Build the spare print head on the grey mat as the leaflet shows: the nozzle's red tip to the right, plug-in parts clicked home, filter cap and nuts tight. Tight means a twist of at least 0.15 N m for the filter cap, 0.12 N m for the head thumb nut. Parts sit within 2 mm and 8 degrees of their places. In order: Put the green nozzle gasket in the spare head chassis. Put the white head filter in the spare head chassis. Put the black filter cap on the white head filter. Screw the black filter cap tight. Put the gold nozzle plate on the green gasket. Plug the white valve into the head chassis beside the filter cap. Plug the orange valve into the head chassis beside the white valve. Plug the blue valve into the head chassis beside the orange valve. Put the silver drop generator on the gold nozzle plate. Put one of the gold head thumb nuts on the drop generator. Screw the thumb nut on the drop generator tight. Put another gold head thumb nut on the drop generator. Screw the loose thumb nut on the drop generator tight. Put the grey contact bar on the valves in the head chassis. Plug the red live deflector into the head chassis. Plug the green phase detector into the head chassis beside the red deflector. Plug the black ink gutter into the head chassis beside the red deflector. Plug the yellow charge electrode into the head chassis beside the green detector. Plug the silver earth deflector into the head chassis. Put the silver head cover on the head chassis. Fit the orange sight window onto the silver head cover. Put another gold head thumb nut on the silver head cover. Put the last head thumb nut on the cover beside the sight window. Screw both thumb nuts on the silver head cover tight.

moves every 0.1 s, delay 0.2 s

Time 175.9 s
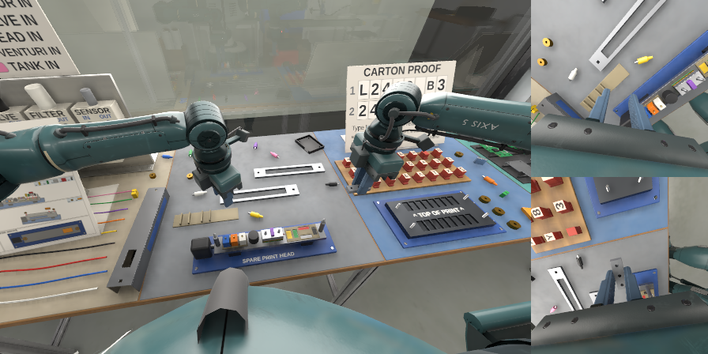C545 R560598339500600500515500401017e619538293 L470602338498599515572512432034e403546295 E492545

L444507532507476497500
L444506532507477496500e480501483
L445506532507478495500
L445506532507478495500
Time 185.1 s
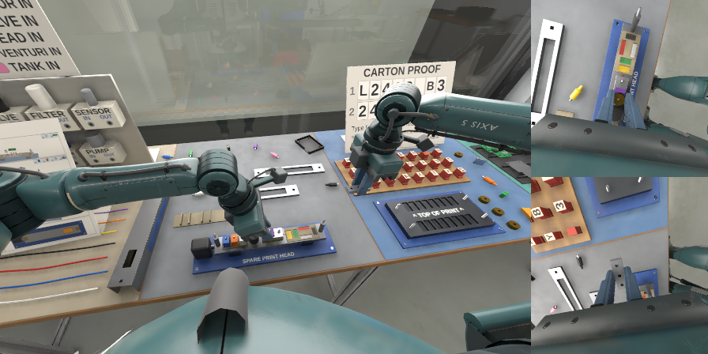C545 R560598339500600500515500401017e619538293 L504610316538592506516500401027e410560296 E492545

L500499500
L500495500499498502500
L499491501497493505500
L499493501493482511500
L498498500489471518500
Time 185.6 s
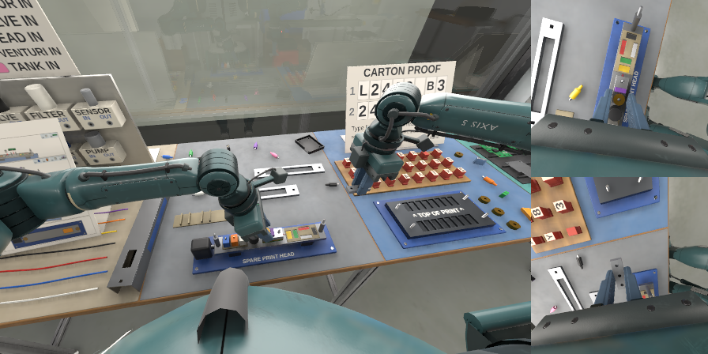C545 R560598339500600500515500401017e619538293 L504609316535593506519499402027e412558297 E492545

L498500500490465521500e538484517
L498500500493466520492
L498500499497479513500
hold
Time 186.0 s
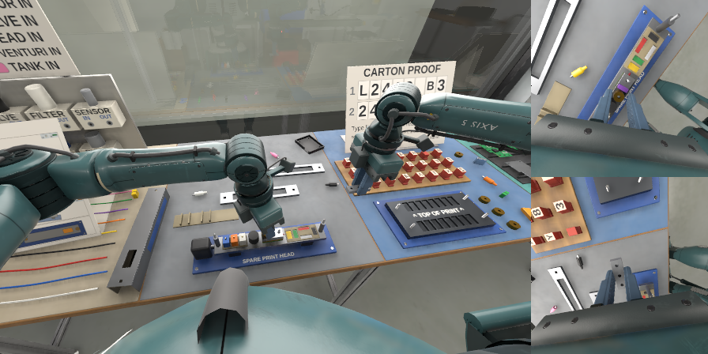C545 R560598339500600500515500401017e619538293 L503608317504600501565498424025e426552304 E492545

L500500500500499500492
hold
hold
L500501500
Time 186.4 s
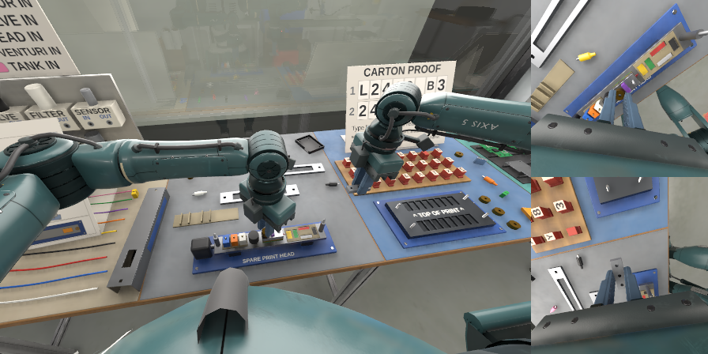C545 R560598339500600500515500401017e619538293 L503608316500600500570500428011e429552305 E492545

L500505500
L500508500500504500500
L500506500500525500500
L500505500499547500500
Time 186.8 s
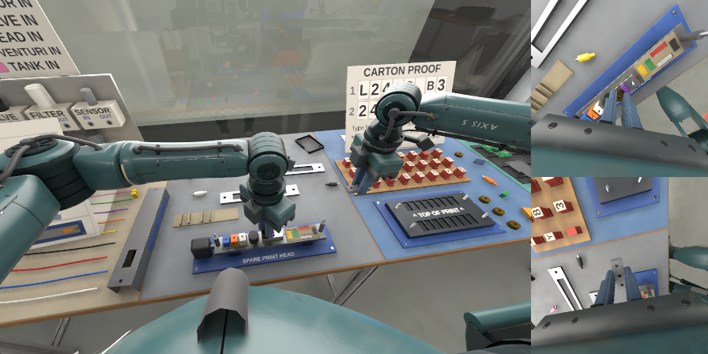C545 R560598339500600500515500401017e619538293 L503609317501600500568500427011e428553305 E492545

L499505500499556501500
L499505500500558501500e501494501
L499505500500558500500e501493501
L499505501500558500500
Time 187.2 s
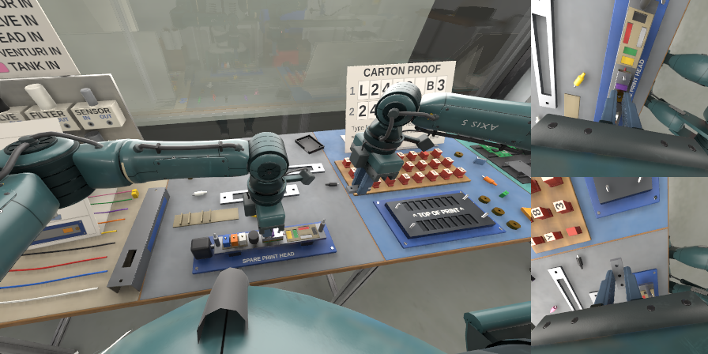C545 R560598339500600500515500401017e619538293 L503609316500600500495500400011e429550305 E492545

L499505501500559500500
L499505501500559500500
L499505502500558500500
L499505502500558500500e502494501
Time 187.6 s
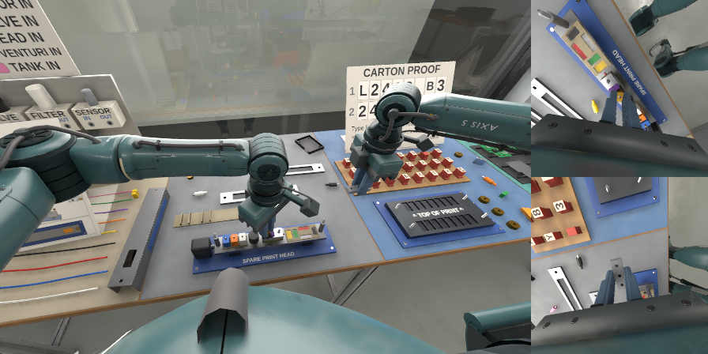C545 R560598339500600500515500401017e619538293 L503609316501600500420500440011e429549305 E492545

L499505502500558500500
L499505502500559500500
L500505503501558500500
L500506503500559499500
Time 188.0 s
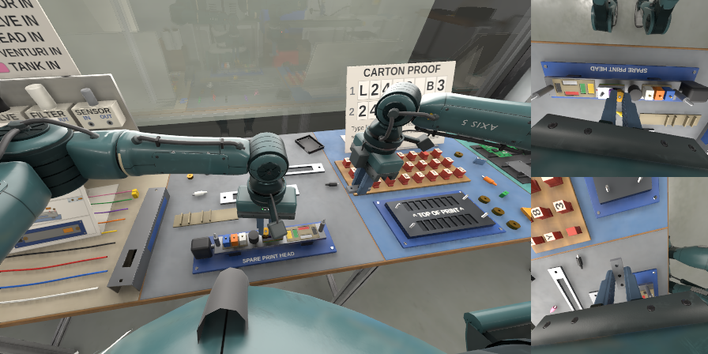C545 R560598339500600500515500401017e619538293 L503609316500600499407500536011e429546305 E492545

L500505503500558499500
L500505501500554500500e500497500
L500501501500534500500e500495500
L500497501500508500500
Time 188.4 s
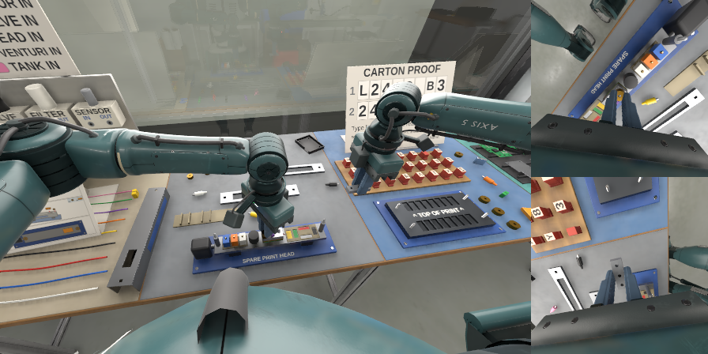C545 R560599339500600500515500401017e619539293 L503610316500600500461500592011e429546305 E492545

L500497501500478500500
L500498500501454500500
L500499500501444500500e499502500
L500500500500443500500
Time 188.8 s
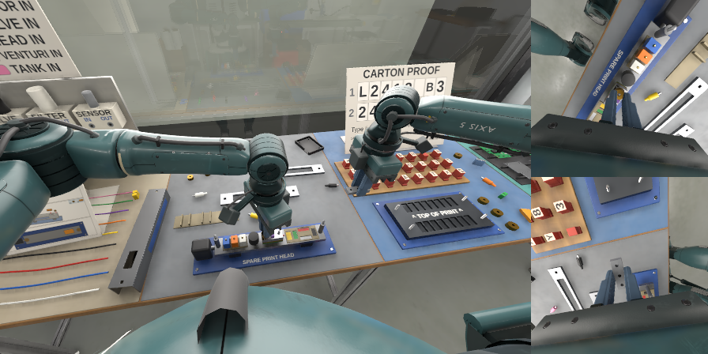C545 R560600339500600500515500401017e619539293 L503610316500600500434500575011e429546305 E492545

L500500500500442500500e500502500
L500500500500442500500
L500500500500442500500
L500500500500442500500e501501500
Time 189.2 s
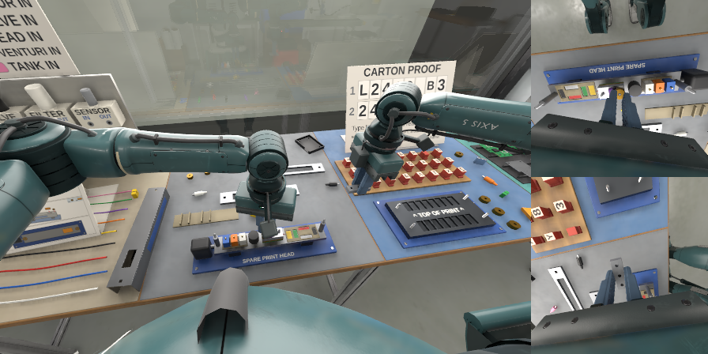C545 R560598339500600500515500401017e619538293 L503608316501600500400501496011e429546305 E492545

L500500500500442501500
L500501500500442501500
L500501500501442500500
L500500500501442500500e500501500
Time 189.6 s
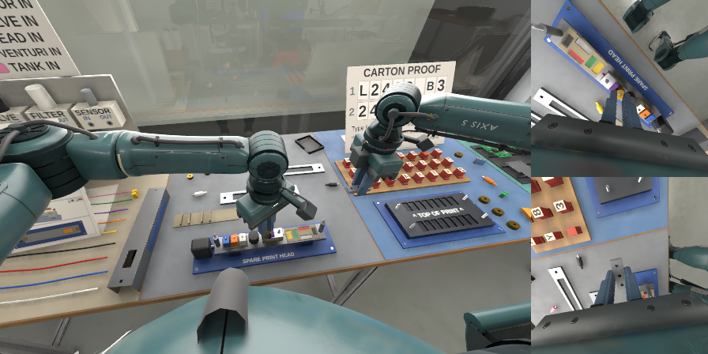C545 R560598339500600500515500401017e619538293 L503609316500600500450500413011e429548305 E492545

L500500500500443500500
L500500500500442500500
L500500500500442500500
L500500500500442500500
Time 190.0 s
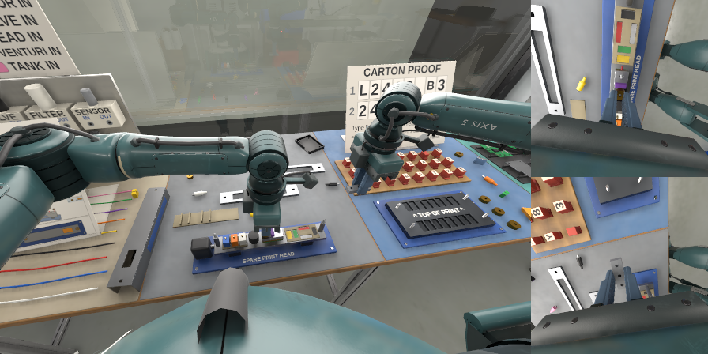C545 R560598339500600500515500401017e619538293 L503608316500600500525500403011e428549305 E492545

L500500500500442500500e501502500
L500501500500442500500
L500500500501442500500
L500500500500442500500
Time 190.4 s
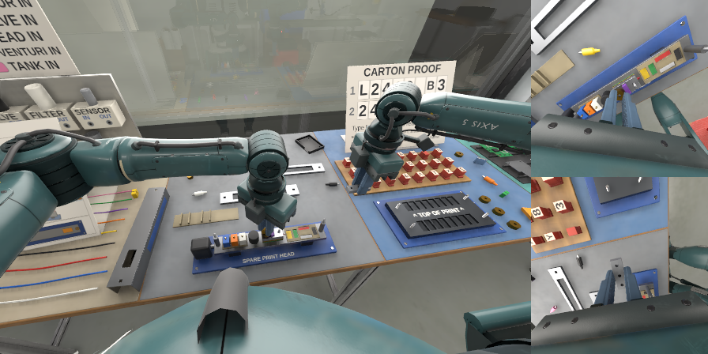C545 R560598339500600500515500401017e619538293 L503608316501600500595499469011e428551305 E492545

L500500500500442500500
L500501500500442500500e500505499
L500501500500442500500
L500500500500443500500
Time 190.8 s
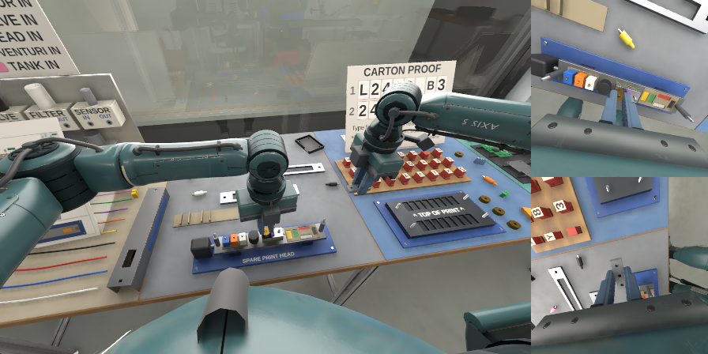C545 R560598339500600500515500401017e619538293 L503608316500600500589500545011e428554304 E492545

L500500500500443500500
L500500500501446501500e501505499
L500500500501466500500
L501500500500489500500
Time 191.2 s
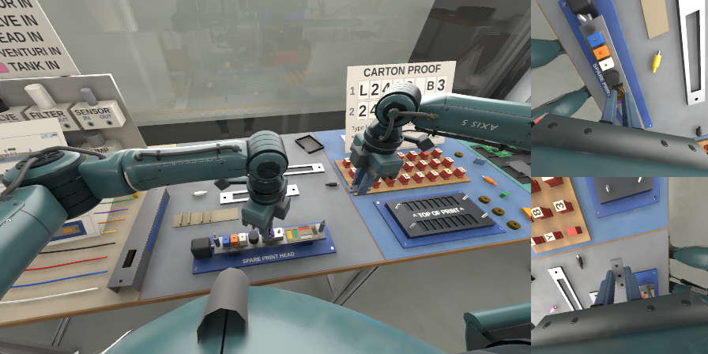C545 R560598339500600500515500401017e619538293 L503609316500600500524500597011e429557303 E492545

hold
L500500500
hold
L500504500
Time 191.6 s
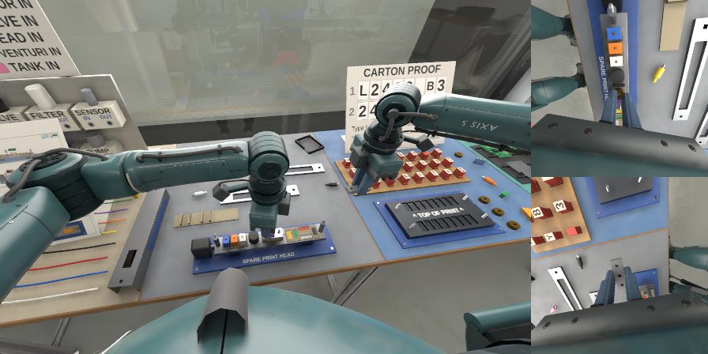C545 R560599339500600500515500401017e619538293 L503609316500600500514500599011e429558303 E492545

L500507500500504500500
L500505500500525500500
L500505500500547500500
L500505500500557500500e500492502
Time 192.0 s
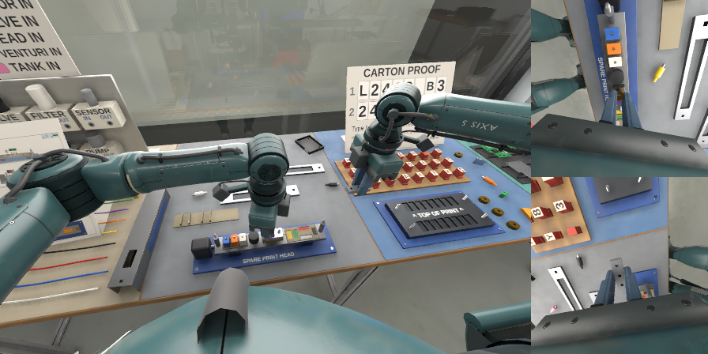C545 R560598339500600500515500401017e619538293 L503609317500600500539500592011e429558304 E492545

L499505500499558500500
L499505500499558500500
L499505501500558500500
L499505501500559500500
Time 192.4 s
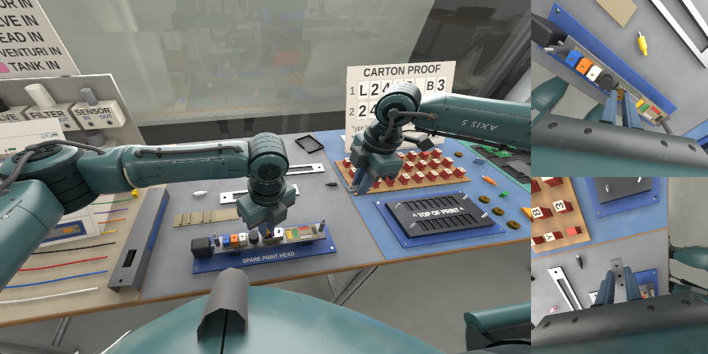C545 R560598339500600500515500401017e619538293 L503609316501600500592499539011e429554304 E492545

L499505501500559500500e500493501
L499505502500558500500e500492501
L499505502500558500500e501494501
L499505502500559500500
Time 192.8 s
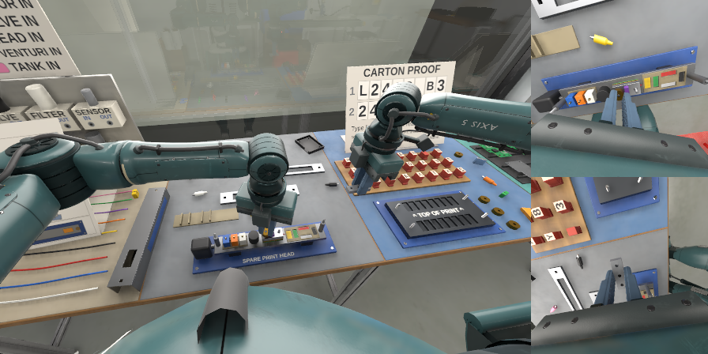C545 R560598339500600500515500401017e619538293 L503609316501600500588499453011e429551305 E492545

L499505502500559500500
L500505503500558500500
L500505503500559500500
L500506503500559500500e502495501
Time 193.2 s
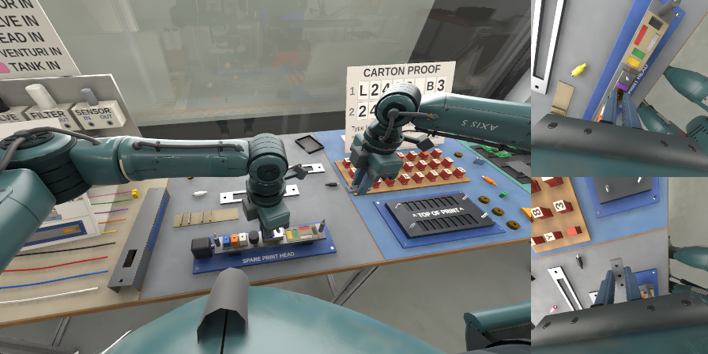C545 R560598339500600500515500401017e619538293 L503609316500600499519499402010e429549305 E492545

L501506502500558500500
L501506502500558500500
L501506502500559499500
L501506502500559499500
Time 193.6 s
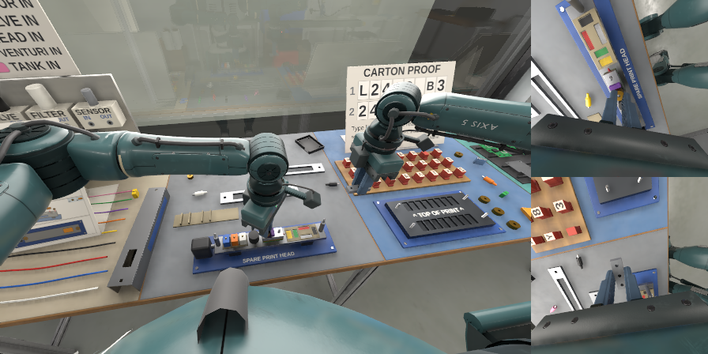C545 R560598339500600500515500401017e619538293 L503609316500600500435500424010e429547305 E492545

L501506502500559500500e503495501
L501506501500558500500
L502506501500559500500
L502506501500559500500
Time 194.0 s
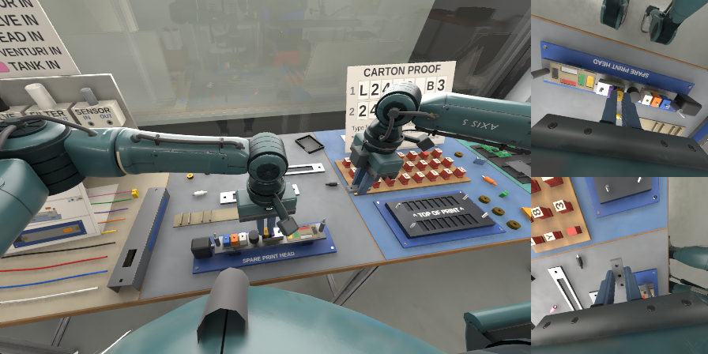C545 R560598339500600500515500401017e619538293 L502609316500600500401500513010e429545306 E492545

L501506501499559500500
L501506500499559500500e500499500
L501505500500554499500e500498500
L501501500500534500500e499497500
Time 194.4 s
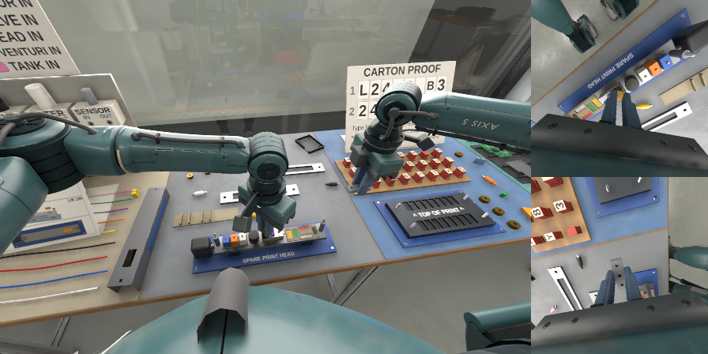C545 R560598339500600500515500401017e619538293 L503609317500600500439500579011e429544306 E492545

L501497500500508500500
L500497500500478500500
L500498500500454500500
L500500500500444500500e500501500
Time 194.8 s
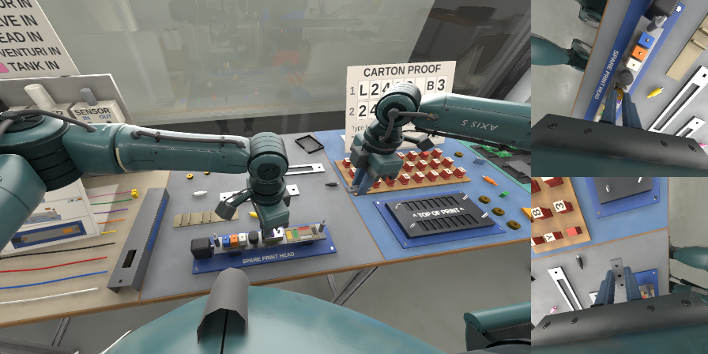C545 R560598339500600500515500401017e619538293 L503608316500600500451500587011e429543305 E492545

L500500500500442500500
L500500500501442500500
L500500500501442500500e500501500
L500500500500442500500
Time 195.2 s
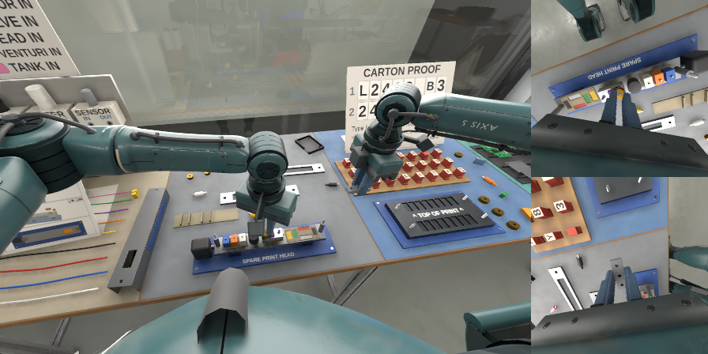C545 R560599339500600500515500401017e619538293 L503609316501600500402501518011e429545305 E492545

L500500500500442500500
L500501500500443501500e500501500
L500501500500443500500
L500500500500442500500
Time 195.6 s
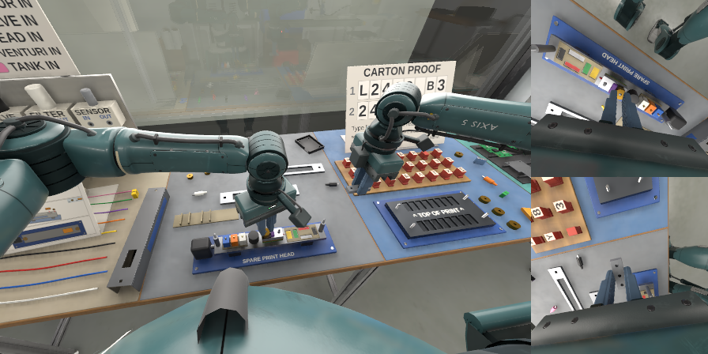C545 R560598339500600500515500401017e619538293 L503608316500600500424500435011e429545305 E492545

L500500500500442500500
L500500500500441500500e501502500
L500500500500441500500
L500500500500442500500
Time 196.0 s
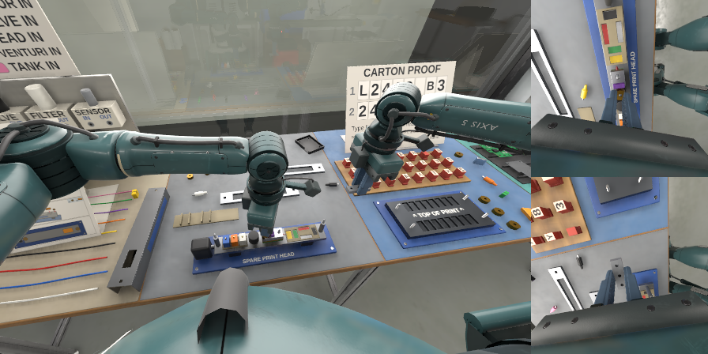C545 R560598339500600500515500401017e619538293 L503608316501600500515500401011e429547305 E492545

L500501500500443500500
L500501500500442501500e501502500
L500500500500442501500
L500500500501443500500
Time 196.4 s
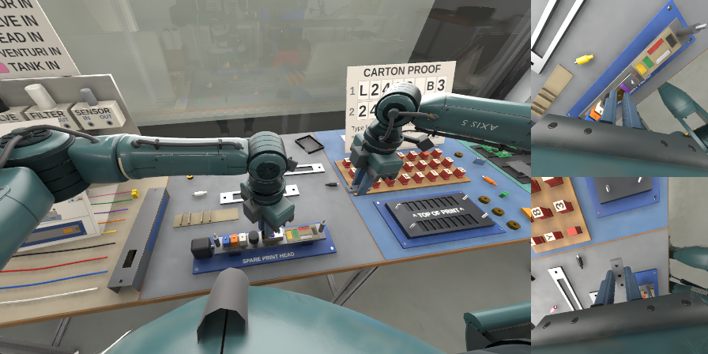C545 R560598339500600500515500401017e619538293 L503609316500600500580500440011e429549305 E492545

L500500500501442500500
L500500500500442500500e501502500
L501500500500442500500
L500500500500442500500
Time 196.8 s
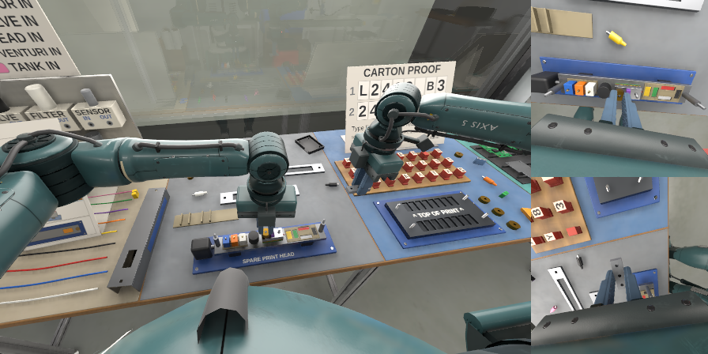C545 R560598339500600500515500401017e619538293 L503609316500600500597500524011e429550305 E492545

L500501500501442500500
L500501500501442500500e499505499
L501500499500446500500
L500500500500467500500
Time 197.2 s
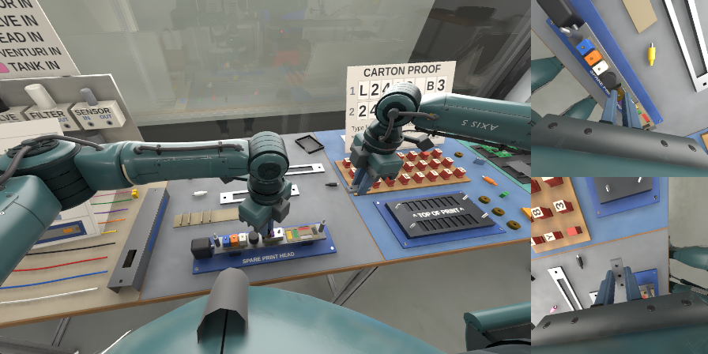C545 R560598339500600500515500401017e619538293 L503609316500600500542500591011e429553304 E492545

hold
hold
L500500500500500500500
hold
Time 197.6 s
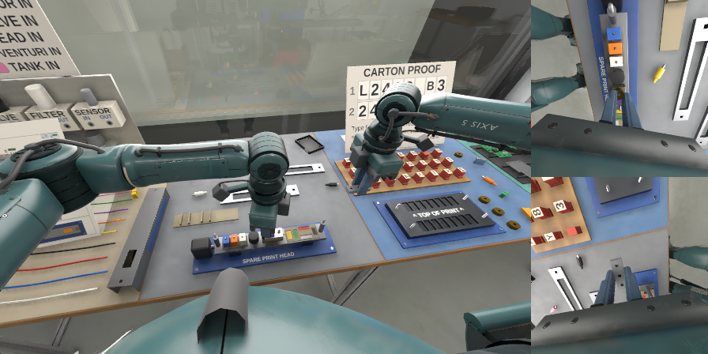C545 R560598339500600500515500401017e619538293 L503609316500600500514500599011e429554304 E492545

hold
L500504500
L500507500500504500500
L500505500500525500500
L500505500500547500500
L499505500500556500500e500494501
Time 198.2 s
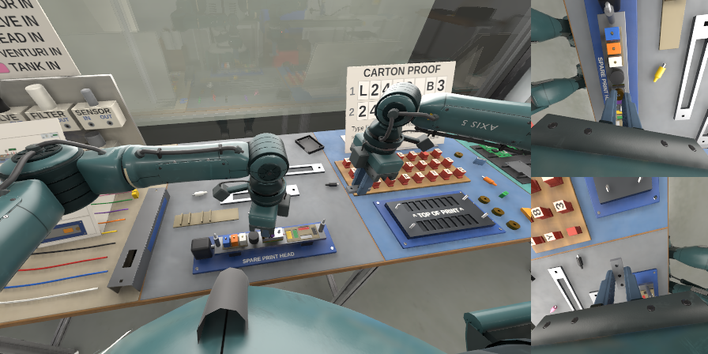C545 R560598339500600500515500401017e619538293 L503610317500600500530500595011e429554304 E492545

L499505500500559500500e499493501
L499505500499558500500e501495501
L499505501499558501500e501495501
L499505501500558500500e501495501
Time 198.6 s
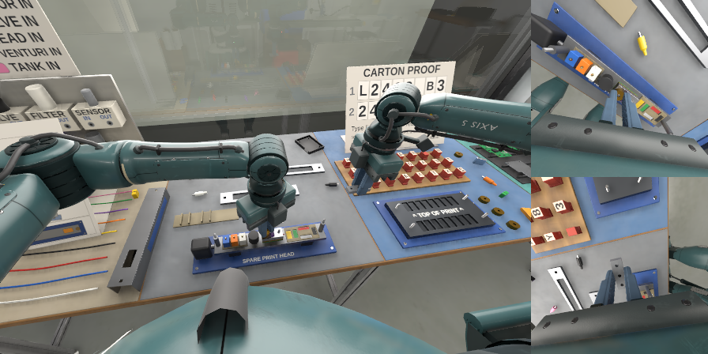C545 R560598339500600500515500401017e619538293 L503609316501600500592499538011e429551305 E492545

L499505501500558500500
L499505501500559500500
L499505501500559500500
L499505501500559500500
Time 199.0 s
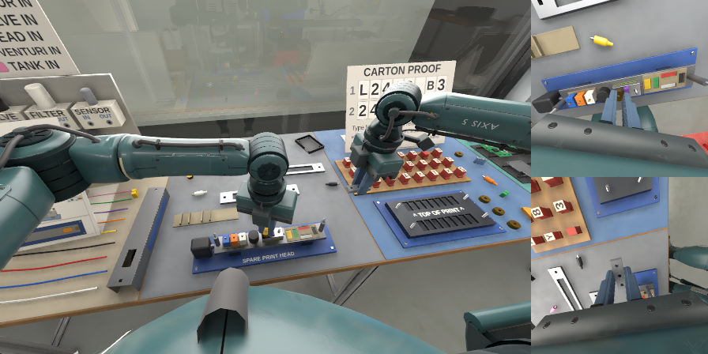C545 R560598339500600500515500401017e619538293 L503609316501600500588499453011e429548305 E492545

L499505501500558501500e500497500
L499505501500558501500e502494501
L499506502500559500500e502495501
L499506502499559500500
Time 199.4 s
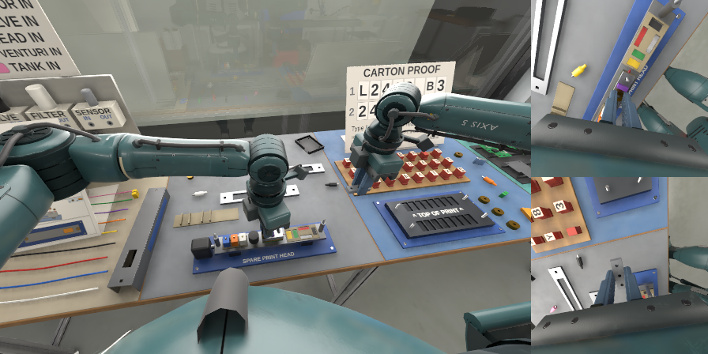C545 R560598339500600500515500401017e619538293 L503609316500600500518500402010e429547306 E492545

L499506502500559500500
L499506502500558500500
L500506503500558500500
L500506503500559500500e501498500
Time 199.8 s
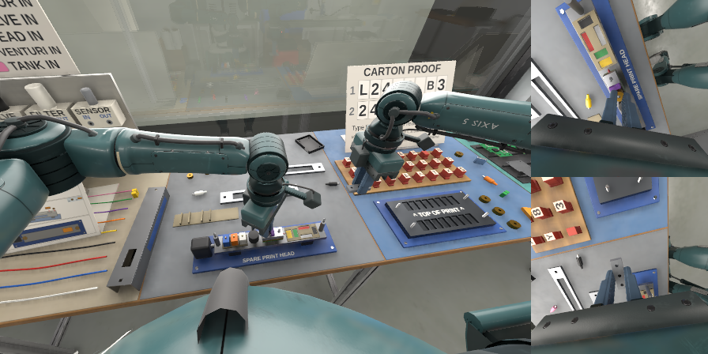C545 R560598339500600500515500401017e619538293 L503609316501600500435500424010e429545306 E492545

L500506503500559500500e501497500
L500506502500559500500e503496501
L500506501500558500500
L500506501500558500500
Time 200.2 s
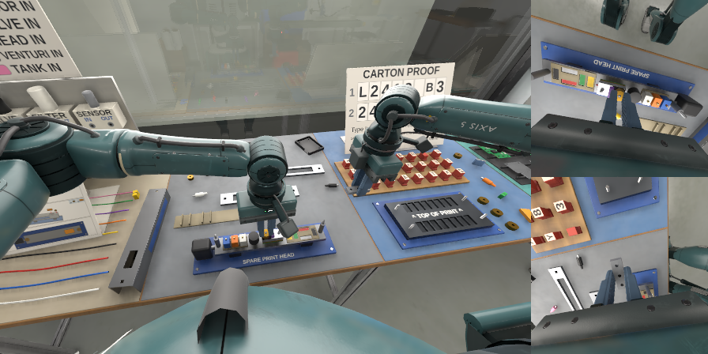C545 R560598339500600500515500401017e619538294 L503609316500600500400500503010e429544306 E492545

L500506501500559500500
L500506501500559500500e501500500
L500505501500555500500e501499500
L500501501500534500500e500498500
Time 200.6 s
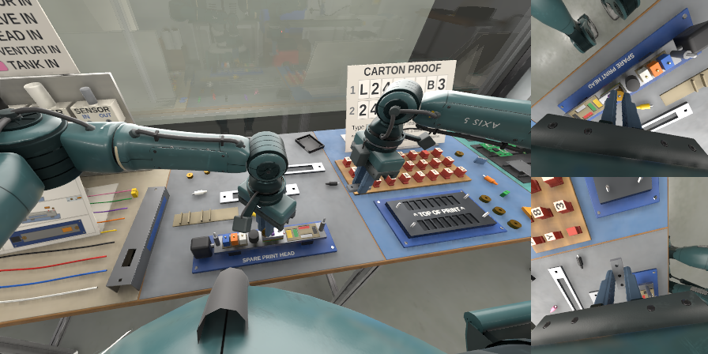C545 R560598339500600500515500401017e619538293 L503609316501600500439500580011e429543306 E492545

L500497500500508500500
L500497500500477500500
L500498500500453500500
L500500500500444501500e500500500
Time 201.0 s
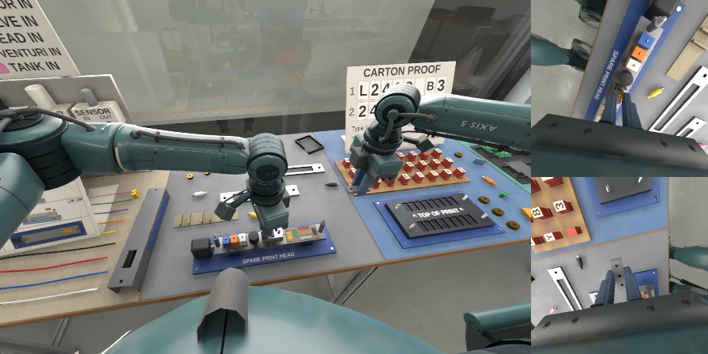C545 R560599339500600500515500401017e619538293 L503609316501600500442500582011e429543305 E492545

L500500500500443501500
L501500500501442500500e499500500
L500501500501442500500
L500500500500442500500
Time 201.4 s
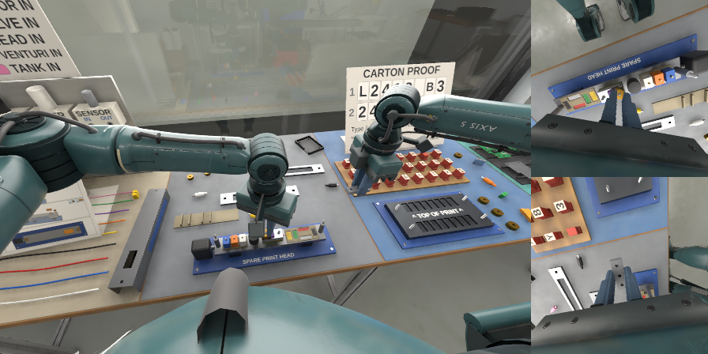C545 R560599339500600500515500401017e619538293 L503609316500600500402500519011e429543305 E492545

L500500500500441500500e500501500
L500500500500441500500
L500500500500443500500
L500501500500443500500e500501500
